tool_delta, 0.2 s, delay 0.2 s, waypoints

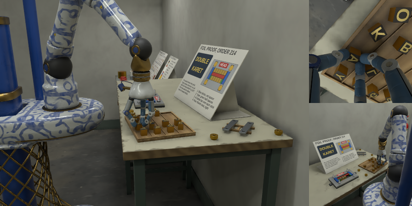R -48 324 933, -1 100 0, 90 1 44, 14, tips 0 -29 145, 7 3 146, -7 3 146. Base. Camera 359, 0 26 96, 100 2 0

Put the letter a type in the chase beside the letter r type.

R507503473500501500486t500509497i498494498m502494498 B500500500
